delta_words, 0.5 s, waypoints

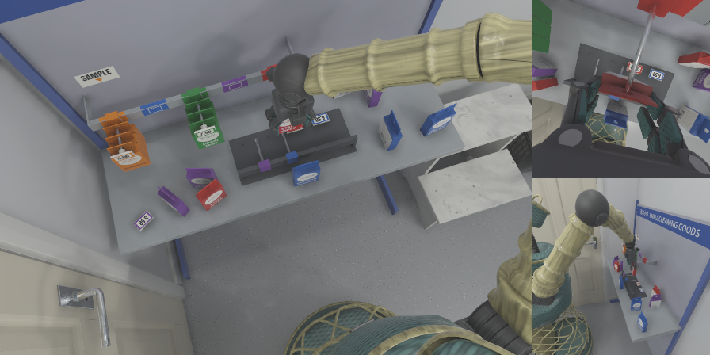R 7 915 480, -5 99 13, 96 1 29, 69. Camera 1115, -5 94 34, 100 5 0

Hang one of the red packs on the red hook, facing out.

R left 14 up 2 away 44 tipaway 0 close 2
